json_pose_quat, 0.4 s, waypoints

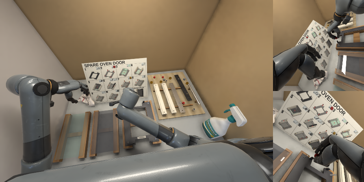R 466 -2 88, 0 -1 -100, 100 -2 0, 10, tips 16 32 124, 25 59 125, 6 58 125, -13 41 60. L 449 241 207, 0 0 -100, -70 71 -1, 45, tips 17 -16 124, 26 -78 124, 6 -78 124, -15 -78 121. Base. Camera 121 -10 675, 57 -8 -82, -14 -99 0
{"right": {"position": [0.466, -0.002, 0.088], "rotation": [0.005, 0.714, 0.700, -0.003], "gripper": 0.010, "thumb": [0.016, 0.032, 0.124], "index": [0.025, 0.059, 0.125], "middle": [0.006, 0.058, 0.125], "ring": [-0.013, 0.041, 0.060]}, "left": {"position": [0.449, 0.241, 0.207], "rotation": [0.001, -0.381, 0.925, -0.003], "gripper": 0.045, "thumb": [0.017, -0.016, 0.124], "index": [0.026, -0.078, 0.124], "middle": [0.006, -0.078, 0.124], "ring": [-0.015, -0.078, 0.121]}, "base": [0.000, 0.000, 0.000]}

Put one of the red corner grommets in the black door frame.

{"right": {"position": [0.461, 0.012, 0.078], "rotation": [0.003, 0.709, 0.706, 0.002], "gripper": 0.000, "thumb": [0.017, 0.040, 0.122], "index": [0.025, 0.056, 0.124], "middle": [0.006, 0.055, 0.123]}, "left": {"middle": [0.006, -0.077, 0.124]}}
